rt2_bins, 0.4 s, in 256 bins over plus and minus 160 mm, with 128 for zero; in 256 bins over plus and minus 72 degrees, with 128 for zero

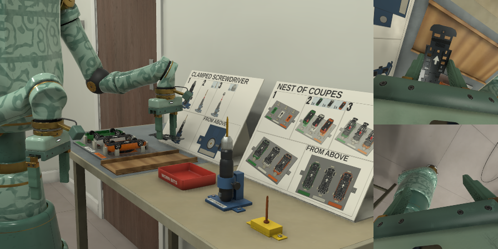R 309 -279 66, -1 0 -100, 0 -100 0, 110. L 416 248 81, 1 0 -100, -48 -88 -1, 49. Base. Camera 875 -1180 406, -26 95 -19, 96 26 0

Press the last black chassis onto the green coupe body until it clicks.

0 128 128 128 128 128 128 0 67 153 133 127 128 183 152 128 128 128
